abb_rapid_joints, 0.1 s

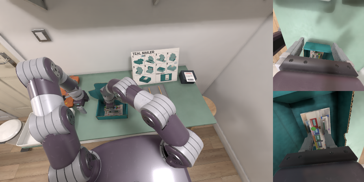R joints -36 55 33 54 0 38 -46, 449 97 46, -1 -1 -100, -99 13 1, 39. L joints 12 49 0 107 0 24 -110, 457 277 124, 0 0 -100, 99 -13 0, 94. Torso joints 759. Base. Head -10 54. Camera 16 -10 845, 57 -10 -81, -17 -98 0
T_ROB_R: MoveAbsJ [-36.4,55.0,33.5,53.7,-0.1,38.5,-46.3], vmax, fine, tool0;
T_ROB_R: g_MoveTo 38.8;
T_ROB_L: MoveAbsJ [12.3,49.5,-0.1,106.8,-0.1,23.8,-109.8], vmax, fine, tool0;
T_ROB_L: g_MoveTo 94.0;
Set_torso [759.2];
Set_base [0.0,0.0,0.0];
Set_head [-9.9,54.4];

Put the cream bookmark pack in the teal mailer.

T_ROB_R: MoveAbsJ [-36.4,56.2,33.6,53.0,0.0,37.4,-46.4], vmax, fine, tool0;
T_ROB_R: g_MoveTo 29.2;
T_ROB_L: MoveAbsJ [12.4,49.5,-0.1,106.8,0.0,23.9,-109.9], vmax, fine, tool0;
